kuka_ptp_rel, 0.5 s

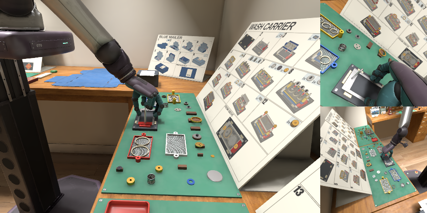R joints 47 72 45 115 28 -31 -79, 513 5 914, 0 1 -100, 98 21 0, 40, tips 15 21 124, 23 75 125, 6 77 125, -10 42 56, -22 42 51. Torso joints 855. Base. Camera 690 -547 1186, -21 89 -39, 97 24 3

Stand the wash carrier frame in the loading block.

PTP_REL {A1 0.74, A2 1.32, A3 0.68, A4 -0.24, A5 0.22, A6 -0.64, A7 -1.56}
GRIP(25.8)
SET_thumb({thumb_x -0.4, thumb_y -10.5, thumb_z 1.2})
SET_index({index_x 0.5, index_y 4.0, index_z 1.4})
SET_middle({middle_x 0.1, middle_y 4.4, middle_z 0.8})
SET_ring({ring_x -0.3, ring_y -1.9, ring_z 5.9})
SET_little({little_x 0.6, little_y -2.0, little_z 5.0})
SET_torso({t1 0.8})
